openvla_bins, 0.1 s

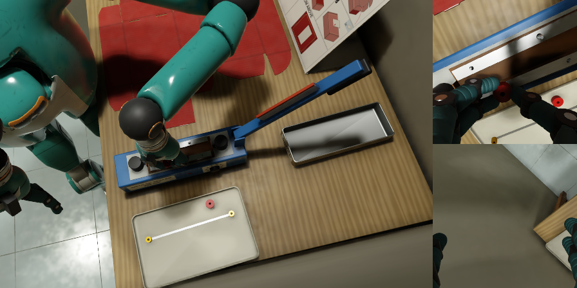R -335 146 542, -19 70 69, 54 -51 67, 126, tips 0 -75 146, 12 74 147, -12 74 147. L -113 42 766, 5 35 93, 97 20 -13, 11, tips 0 14 145, 12 -14 146, -12 -13 147. Base. Camera 829, -5 -34 -94

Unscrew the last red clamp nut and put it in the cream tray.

128 128 128 128 128 128 255 128 128 128 128 128 128 128 128 128 128 127 128 126 113 89 0 128 128 128 128 128 128 128 128 128 128 128 128
